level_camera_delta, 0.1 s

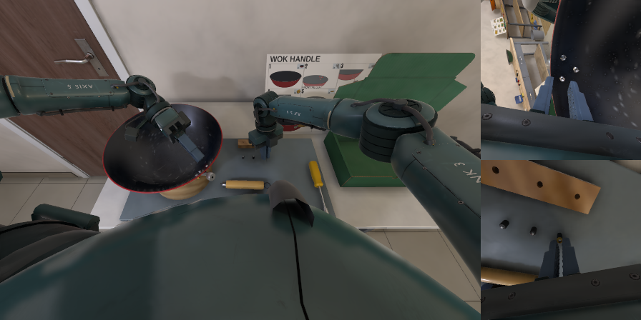R 94 525 387, 8 98 -16, 87 1 50, 7. L -110 366 267, 65 53 -55, -29 84 47, 24. Base. Head 12 55. Camera 1363, 0 82 57, 100 0 0

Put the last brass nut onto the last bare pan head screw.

R500497500500500500493 L500500500 B500500500
